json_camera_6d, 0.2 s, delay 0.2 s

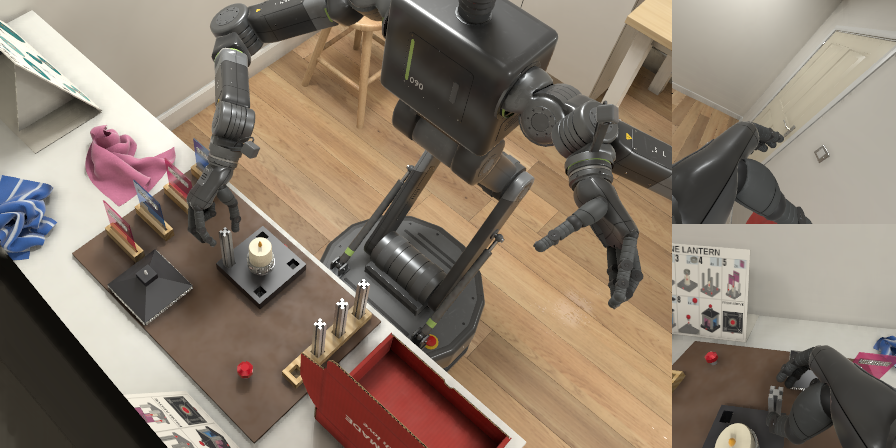R -228 17 1476, 25 84 48, -82 45 -35, 39, tips 15 19 124, 24 74 126, 7 74 125, -10 40 65, -21 40 59. L 325 60 976, -61 73 -29, -79 -56 26, 96, tips 15 12 123, 21 -106 124, 4 -106 125, -13 -107 122, -28 -104 102. Base. Camera 2205, 5 -55 -84
{"right": {"position": [-0.228, 0.017, 1.476], "rotation": [0.509, 0.303, -0.805, -0.822, 0.448, -0.351], "gripper": 0.039, "thumb": [0.015, 0.019, 0.124], "index": [0.024, 0.074, 0.126], "middle": [0.007, 0.074, 0.125], "ring": [-0.010, 0.040, 0.065], "little": [-0.021, 0.040, 0.059]}, "left": {"position": [0.325, 0.060, 0.976], "rotation": [-0.030, -0.393, -0.919, -0.789, -0.555, 0.263], "gripper": 0.096, "thumb": [0.015, 0.012, 0.123], "index": [0.021, -0.106, 0.124], "middle": [0.004, -0.106, 0.125], "ring": [-0.013, -0.107, 0.122], "little": [-0.028, -0.104, 0.102]}, "base": [0.000, 0.000, 0.000]}

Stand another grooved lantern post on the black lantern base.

{"right": {"position": [-0.227, 0.008, 1.463], "rotation": [0.509, 0.303, -0.805, -0.822, 0.448, -0.351], "gripper": 0.040, "thumb": [0.015, 0.020, 0.124], "index": [0.024, 0.073, 0.126], "middle": [0.007, 0.074, 0.125], "ring": [-0.010, 0.040, 0.066], "little": [-0.021, 0.040, 0.059]}, "left": {"position": [0.325, 0.060, 0.976], "rotation": [-0.031, -0.393, -0.919, -0.789, -0.555, 0.264], "gripper": 0.096, "thumb": [0.015, 0.012, 0.123], "index": [0.021, -0.106, 0.124], "middle": [0.004, -0.106, 0.125], "ring": [-0.013, -0.107, 0.122], "little": [-0.028, -0.104, 0.102]}, "base": [0.000, 0.000, 0.000]}
